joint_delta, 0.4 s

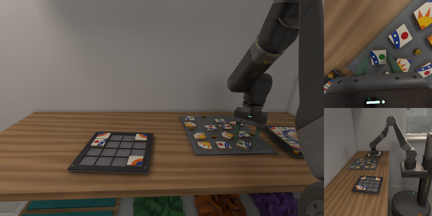R joints 5 39 92 0 49 34, 524 -101 39, -1 0 -100, 62 78 0, 57. Torso joints 456. Base. Camera -71 276 387, 94 -7 -34, -6 -100 3

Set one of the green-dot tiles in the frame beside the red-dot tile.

R497500502500498503500
